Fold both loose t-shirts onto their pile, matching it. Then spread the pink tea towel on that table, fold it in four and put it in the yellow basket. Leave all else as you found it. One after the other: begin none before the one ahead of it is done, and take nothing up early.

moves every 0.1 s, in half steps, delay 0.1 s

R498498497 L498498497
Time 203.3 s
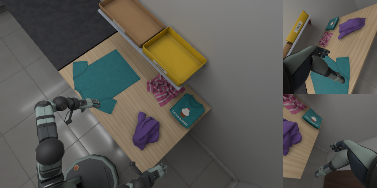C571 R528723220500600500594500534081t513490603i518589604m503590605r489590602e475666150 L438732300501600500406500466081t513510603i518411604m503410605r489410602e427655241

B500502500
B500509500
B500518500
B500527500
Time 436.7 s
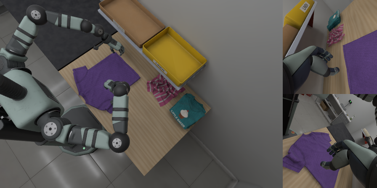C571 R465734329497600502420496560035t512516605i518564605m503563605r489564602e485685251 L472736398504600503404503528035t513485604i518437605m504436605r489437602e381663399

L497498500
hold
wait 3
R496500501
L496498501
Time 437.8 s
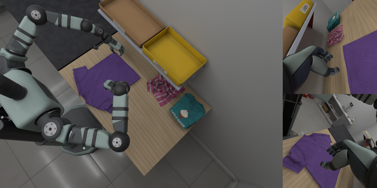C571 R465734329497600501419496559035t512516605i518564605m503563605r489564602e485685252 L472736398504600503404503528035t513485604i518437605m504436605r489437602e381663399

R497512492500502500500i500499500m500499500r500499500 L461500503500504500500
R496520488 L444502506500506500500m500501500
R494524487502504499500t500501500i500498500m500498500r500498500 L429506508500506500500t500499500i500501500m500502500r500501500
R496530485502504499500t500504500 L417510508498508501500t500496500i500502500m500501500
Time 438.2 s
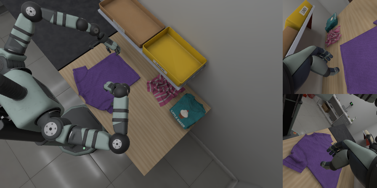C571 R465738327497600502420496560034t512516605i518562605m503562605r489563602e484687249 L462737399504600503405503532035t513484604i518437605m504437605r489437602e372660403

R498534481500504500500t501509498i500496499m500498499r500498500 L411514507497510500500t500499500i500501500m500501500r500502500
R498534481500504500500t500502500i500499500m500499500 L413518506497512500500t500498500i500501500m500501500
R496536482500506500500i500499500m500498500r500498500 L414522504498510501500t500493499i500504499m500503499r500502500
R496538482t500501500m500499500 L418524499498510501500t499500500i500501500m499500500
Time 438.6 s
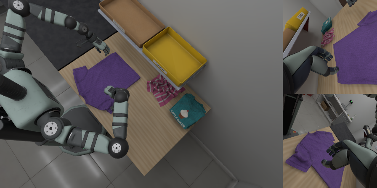C571 R465746323497600502422496563028t513520604i518560605m503560605r490561602e483690244 L443741400504600501408504539029t513481604i518439605m504439605r489439602e358659408

R496538482502504499500t500507499i500496500m500498500r500498500 L419526498498510501500t500496500i500503500m500501500e442514520
R496536485502506499500t500499500i500501500m500501500 L422528495498512501500t500502501i500499501r500501500
R496538485t500503500i500498500m500498500r500498500 L423530493498512501500t500499500i500501500r500502500
R496538485500504500500t500498500m500499500 L427532489498510501500t500493499i500504500m500503500
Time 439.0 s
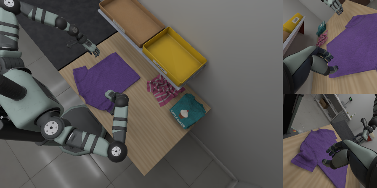C571 R464754320497600503424496565024t513522604i518559605m503559605r490559602e482693240 L426748399504600499412504546027t513480604i518441605m504440605r490440602e345662412

R495538484500504500500t500502500m500499500 L432534488498510501500t500499500i500502500r500502500
R495538484500506500500t500507498i500496499m500498499r500499500 L433536487498512501500t500498500i500502500m500501500r500501500
R496540485t500499500i500501500m500501500r500499500e494518492 L436540484501514502500t500502500m500501500r500501500
R494540487500504500500t500502500i500498500m500499500e494522492 L437546481501514502500m500501500r500501500
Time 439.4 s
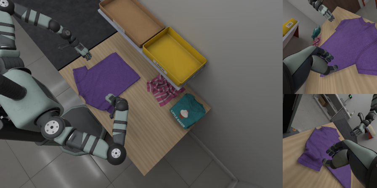C571 R464763316497600502427496568018t513526603i518556605m503558605r490557602e481696238 L412756396504600499416504554021t513477604i518444605m504442605r490442602e336666413

R494540487502504499500t500497502i500501501m500500501r500499500 L437554481500514500500t500501500i500501500r500502500
R494540487502504499500t500499500r500499500 L441558480500514500500t500499500m500499500
R494540487500504500500t500506498i500496499m500497499r500499500 L444560478500514500500t500494499i500504499m500501500
R494538487500504500500t500499500i500498500m500497500r500499500 L447560478498512501500t500499500i500501500m500502500r500501500
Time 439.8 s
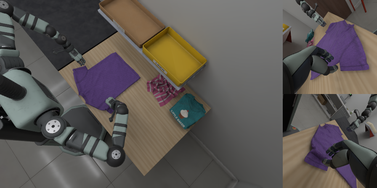C571 R463773313498600503429496570016t513527603i518554605m503556605r490556602e480700236 L398770391503600498423504563018t513475604i518446605m504443605r490444602e331672415

R494532489500504500500t500502500i500498500m500499500r500499500 L455554479500510500500t500497500i500502500m500501500e496534508
R494526492t500497501i500501500 L465544482501508502500t500502501i500499501e498528507
R496518495500502500500m500499500 L477530487500506500500t500500501i500501500
R498510497m500499500 L488516492500504500500t500502500i500499500m500502500
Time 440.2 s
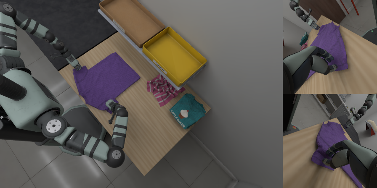C571 R462779312497600503430496572018t513525604i518555605m503555605r490555602e480702235 L392779387503600498426504568018t513475605i518446605m504444605r490445602e330678416

Lt500501500
hold
hold
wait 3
L502498499
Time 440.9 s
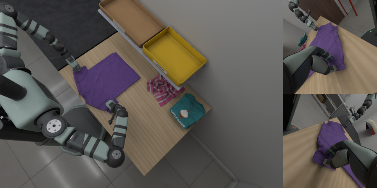C571 R462779312497600503430496572018t513524604i518555605m503555605r490555602e480702235 L392779387503600498427503568018t513476604i518445605m504446605r490445602e330678416

hold
hold
hold
R500504490 L496502498
R502508483 L493506495
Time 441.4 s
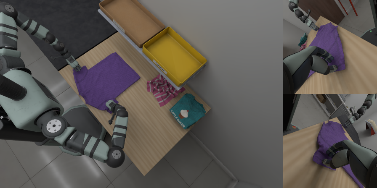C571 R462780311497600503430496572018t513524604i518555605m503555605r490555602e479702234 L392779387503600498427503568018t513476604i518445605m504446605r490445602e330678416

R504508479 L493508495
R502506480 L495508497
R500504487 L498504497
R499502496
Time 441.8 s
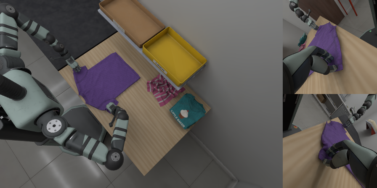C571 R463781308498600503430496572018t513524604i518555605m503555605r490555602e478702232 L391781386503600498427503568018t513476604i518445605m504446605r490445602e331679417

hold
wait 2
R499500498 L497500500
R499502498 L497502500
hold
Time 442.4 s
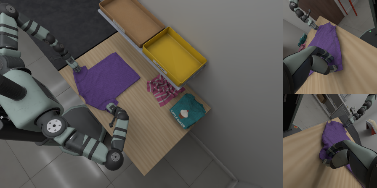C571 R463781308497600503430496572018t513524604i518555605m503555605r490555602e478702232 L391781386503600498427503568018t513476604i518445605m504446605r490445602e331680417

R499502498 L499502498
R499502498 L499502498
R497502500 L499502498
R497502500 L499502498
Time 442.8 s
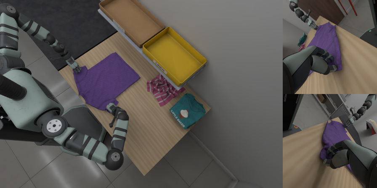C571 R463782308497600503430496572018t513524604i518555605m503555605r490555602e478702232 L391782386503600498427503568018t513476604i518445605m504446605r490445602e331680417

R499504498 L499502498
L500502500
R498502501 L500502500
R498502501 L499502498
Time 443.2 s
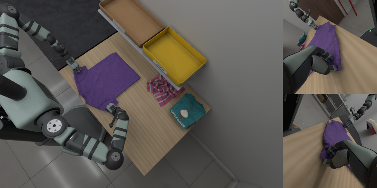C571 R463783308497600503430496572018t513524604i518555605m503555605r490555602e479702233 L391782386503600498427503568018t513476604i518445605m504446605r490445602e332680417

R499502498 L497502500
R499502498 L497502500
R499502498 L499502498
L499502498
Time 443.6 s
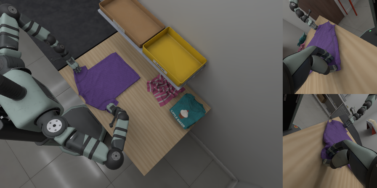C571 R463783308497600503430496572018t513524604i518555605m503555605r490555602e479702233 L391783386503600498427503568018t512476604i518445605m504446605r490445602e332681417

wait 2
R499500498
R500502497
R503502495 L496502501
R505502491499500498500 L495502504498502501500
R508502488 L495502504
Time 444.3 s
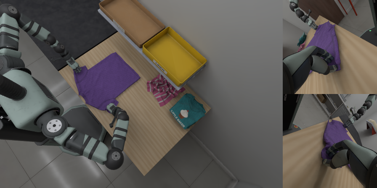C571 R464783307498600503430496572018t513524604i518555605m503555605r490555602e478702232 L391783387503600498427503568017t512475604i518445605m504446605r490445602e332681417

R510502487i500499500 L495502504
R510502487 L494502505
R510502487 L494502505t500502501
R510504487i499499501 L495502504
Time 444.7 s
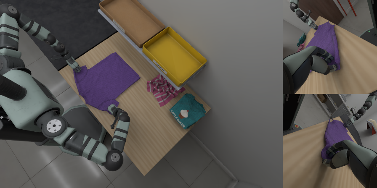C571 R466783305498600503430497572018t513524604i518555605m503555605r490555602e478702231 L390783388502600497427503569017t513474604i518445605m504446605r490445602e332681417

R508504488 L497502505t500503501
R506504488 L497502505t500504501i500501500
R507504489 L495502504
Lt500504501
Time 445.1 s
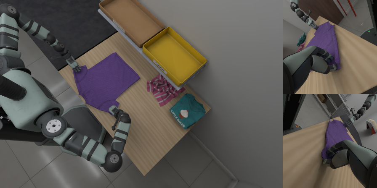C571 R467783303498600503430496572018t513524604i517556606m503555605r490555602e477701230 L390783388502600497427504569016t513474604i518445605m504446605r490445602e331680417

Ri501498499 Lt500505501
R501504494i501497499
hold
hold
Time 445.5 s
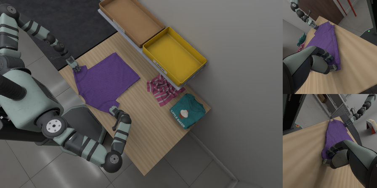C571 R468783303498600503430496572017t513524604i518554605m503555605r490555602e477701230 L390783389502600497427503569017t513475605i518446605m504446605r490445602e331680417

hold
Lt499505500
Rt500499500i500500499
R499494498m500501500r500501500 L497494502t500505500i500499500m500499500
R499480498i500501500m500501501 L497480502r500499500
R499464498t500498500i500503500m500502500r500502500 L499464498i500498500m500498500r500498500
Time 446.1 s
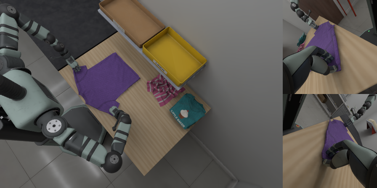C571 R468783303498600502430497572018t513523604i518554605m503555605r490556602e477701229 L390782389502600498427503568021t512479604i518445605m504445605r490445602e330679416

R498452497t500499500i500502501m500501500r500501500 L498452497t500499500
R497450500500498500500t500498500i500503500m500502499r500502500 L504448499500496500500t500499500i500498500m500498500r500498500
R498456504500496500500t500499500i500501500m500501500r500501500 L517450502500490500500t500498500r500499500
R500462510500494500500t500498500i500502500m500502500r500502500 L535454503500488500500t500501500i500498500m500498500r500498500
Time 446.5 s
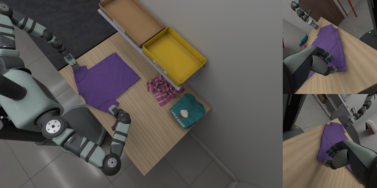C571 R468773303498600502430497571022t512522604i518557605m503557605r490558602e476698227 L391772389502600497426504567024t513479605i518443605m504443605r490442602e326673414

R501466514500494500500t500499500i500501500m500501500r500501500 L552458505500486500500t500499500i500499500m500499500r500499500
R500470516500494500500t500497500i500503500m500502500r500502500 L565462505500486500500t500502500i500498500m500498500r500498500
R499472518500494500500t500499500i500501500m500501500r500501500 L575464504499488498500t500501500i500499500m500500501r500501500
R499474521500494500500t500497500i500502500m500502500r500502500 L579466503499488498500t500503500i500497500m500497500r500498500
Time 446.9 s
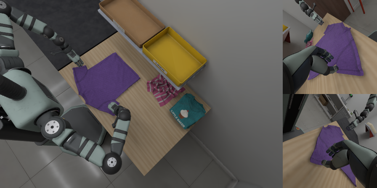C571 R468765307498600502426497567027t512520604i518559605m503559605r490560602e478696230 L405762390503600497419504558026t513480605i518441605m503441605r490441602e334668414

R499474521498494501500t500499500i500501500m500501500r500501500 L582468507500488500500t500501500i500501500m499500500r500500499
R498476520500494500500t500497500i500502500m500502500r500502500 L579470506502488499500t500503500i500498500m500497500r500497500
R498474520500494500500t500499500i500501500m500501500r500501500 L576472506502488499500t501500500i500500499m501500500r500499500
R498474520t500498500i500502500m500502500r500502500 L570472508502488499500t500502500i500497500m500498500r500498500e549496494
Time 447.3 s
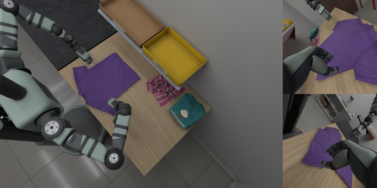C571 R468761311497600502424497565030t512518604i518561605m503561605r490561602e480694235 L421757392503600498414503552030t512482605i518440605m503439605r490439602e347664412

R498474520500496500500t501499500i500501500m500501500r500501500 L566472509502488499500t499500500i500499500m499500500r500500501
R497474518500496500500m500501500r500501500 L565472507500488497500t500502500i500498500m500498500r500498500
R497474518500496500500 L566474509502490496500t500501500i500500501m501500500r500499500
R498474520500496500500t500499500i500501500m500501500 L566476509503490498500t500501500i500499500m500499500r500499500
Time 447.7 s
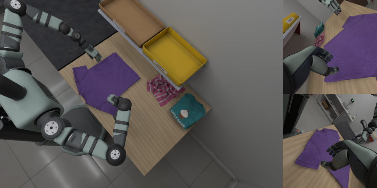C571 R468754316497600502422497562032t513517604i518562605m503562605r489563602e482692239 L438750394504600499410504543033t512483605i518438605m504438605r489438602e357663410

R498474520500496500500 L566476509502490499500
R498476520500496500500r500501500e507500528 L567476511502490499500t500501500i500499500m500499500r500499500
R496476521500496500500t500499500e510498525 L570478511502490499500t500501500i499500500r500501500
R495478519500494500500 L567480511502490499500i500499500m500499500r500499500
